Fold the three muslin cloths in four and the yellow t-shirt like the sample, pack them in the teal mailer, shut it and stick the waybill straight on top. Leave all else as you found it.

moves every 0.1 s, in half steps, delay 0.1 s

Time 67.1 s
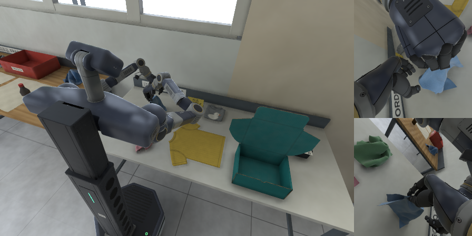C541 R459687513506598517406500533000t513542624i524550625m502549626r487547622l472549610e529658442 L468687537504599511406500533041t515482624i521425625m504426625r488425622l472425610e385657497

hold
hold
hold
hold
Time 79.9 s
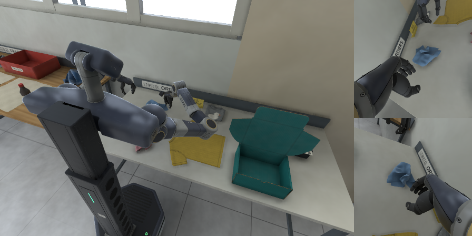C541 R493691502500600501456499590035t515522624i521571625m504572625r487572622l472574609e545663416 L418686531500600500406500465040t515481624i521426625m504425626r488425622l472423609e342672480

hold
hold
hold
R505500495 L513500493500498500500t500498500i500501500m500501500r500505500l500505500
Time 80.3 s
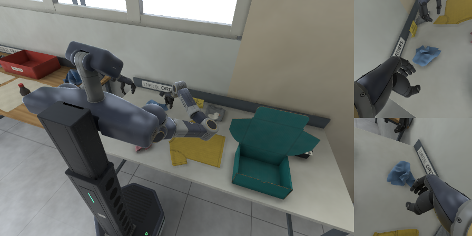C541 R493691502500600500457500590035t515522624i521571625m504572625r487572622l472574609e545663416 L418686531500600500406500465040t515481624i521426625m504425626r488425622l472423609e342672480

R512500491500502500500 L528500488500494500500t501490499i500505499m500503499
R524498487500504500500 L543502480500492500500t500496500i500503500m500504500r500503500l500502500
R531498483500504500500 L554506476500490500500t500493499i500504499m500503499r500502500l500501500
R533498481500504500500 L566510473500486500500t501484496i500509499m500506499e528500516
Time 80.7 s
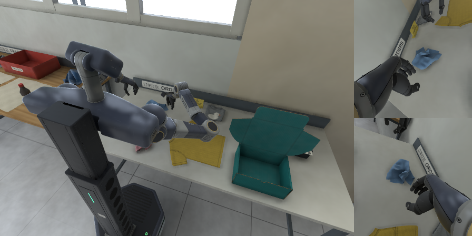C541 R498691500500600500459500591035t515522624i521571625m504572625r487572622l472574609e546664412 L427687527500600500408500460030t515475624i521429625m504429625r488429622l472427609e346673482

R535498480500504500500 L570512472500484500500t500498500i500501500m500501500e532498517
R533498483500504500500 L567516471500484500500t501492498i500505499m500503499e536502517
R533500483500504500500 L565520471502486500500t499510503i500496501m500499501
R533500483500506500500 L560522475502484500500
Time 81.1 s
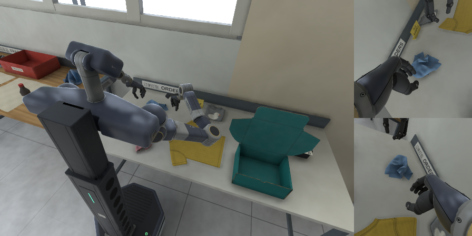C541 R504691496500600500461500592035t515522624i521571625m504572625r487572622l472574609e547664407 L440690522500600500413500450019t516467622i521434624m504432624r488430622l472428609e352673484

R531498483 L556524477500484500500
R523498485500504500500e504496481 L549528479500484500500t500504500
R516500488 L543530480500484500500
R507500494 L539532481500486500500
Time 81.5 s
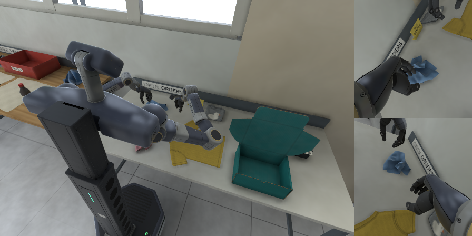C541 R511691493500600500464500593035t515522624i521571625m504572625r487572622l472574609e548665401 L452696518500600500420500440029t515475624i521431625m504431625r488430622l472428609e360675486

L535534484502486500500
L530536487502484500500
L524538489500484500500
L518538490500484500500e518514496
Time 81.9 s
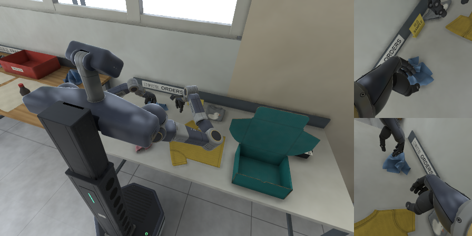C541 R511691493500600500464500593035t515522624i521571625m504572625r487572622l472574609e548665400 L460704515500600500427500431030t515476624i521431625m504431625r488430622l472428609e367679486

L513538493500486500500e513514493
L505538497500488500500e508516490
R498498498 L501540496500490500500e505518487
L500542498502494500500e501520485
